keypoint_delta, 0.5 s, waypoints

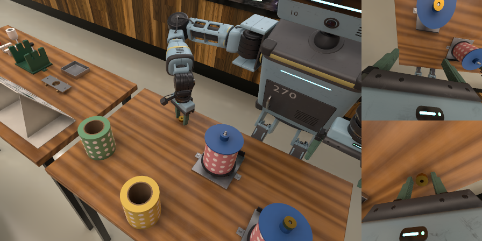R 25 780 762, 0 100 0, -60 0 80, 46. L 378 477 314, 0 100 0, -78 0 62, 110. Base. Camera 793, 2 72 69, 100 -3 0

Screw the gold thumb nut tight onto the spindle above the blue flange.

R500495500485500520515500479 L500500500
